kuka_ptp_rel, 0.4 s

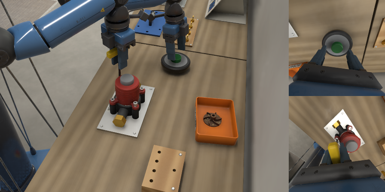R joints -53 22 85 0 -107 167, 369 175 157, 0 0 -100, 92 -40 0, 22. L joints 29 11 85 6 -89 -41, 489 412 72, 15 -3 -99, 22 98 0, 66. Torso joints 831. Base. Camera 692 -474 711, -25 67 -70, 93 36 2

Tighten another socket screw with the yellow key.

R: PTP_REL {A1 -0.16, A2 -0.02, A3 0.11, A4 -0.13, A5 -0.25, A6 -43.99}
R: GRIP(0.0)
L: PTP_REL {A1 0.05, A2 0.05, A3 -0.12, A4 0.03, A5 0.04, A6 -0.05}
